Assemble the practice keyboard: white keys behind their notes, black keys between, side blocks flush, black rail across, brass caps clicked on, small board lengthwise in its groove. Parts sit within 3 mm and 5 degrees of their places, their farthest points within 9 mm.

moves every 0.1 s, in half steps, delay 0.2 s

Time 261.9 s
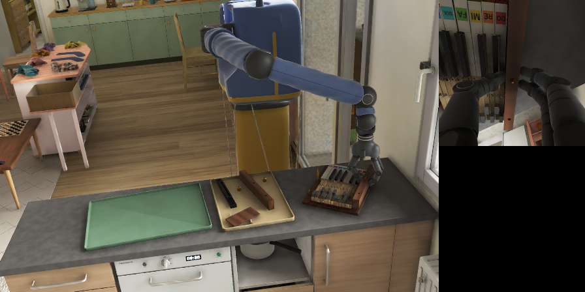C527 R633762669504600496588495453025t500476676i515524677m485523678e530637695

R500498502502500500500t500498500i500499500
hold
hold
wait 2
Rt500498501
hold
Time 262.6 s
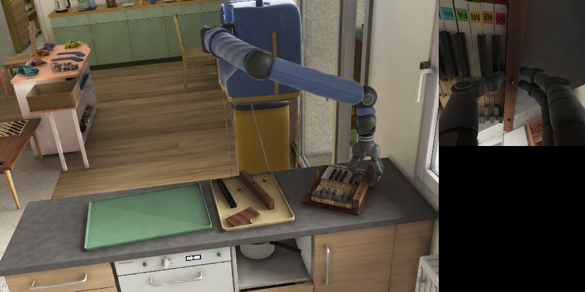C527 R633762669504600497588495453027t500475676i515524677m485525678e530637695

hold
R501488512500500502500
R504478524502500504500
R508466535502500504500t500499500
R506462540505502506500t500501500e517480506
R494470537e504482502
R481486528t500499500i500501500e490488497
R482506518m500501500e487510495
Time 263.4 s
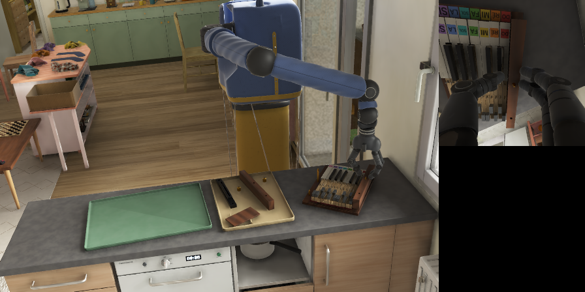C527 R634757675501600499588499453029t500473676i515525678m485525678e532634696

R491516507e498518498
R498526502
R500532502
R498532502
R496532504i500502501
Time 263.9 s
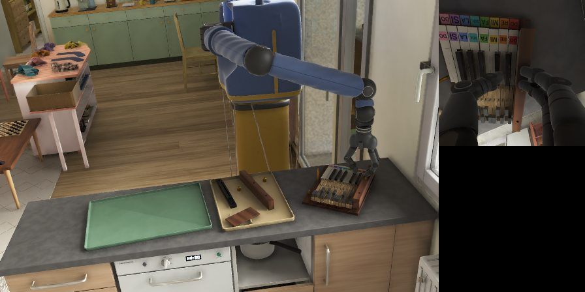C527 R631758679501600500588499453030t500473676i515525677m485525677e530634695

R496530504i500503502m500503503
R496526502504500504500i500504503m500504504
hold
Ri500503503m500504504
R498512504i500504503
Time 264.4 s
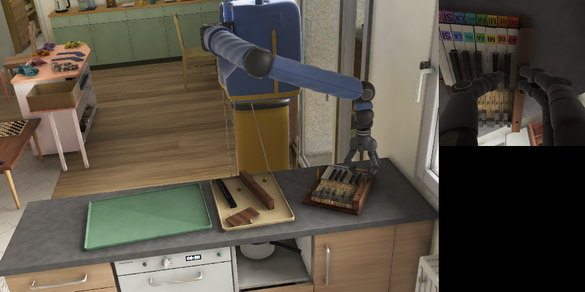C527 R631761679502600499588498453030t500473676i515525677m485524677e530636695

Rm500505503
Rm500506503
Ri500504502
hold
Ri500505502m500506503
Rm500507502
R500512504
R500502504
R500486504m500507502
R500460502i500504501
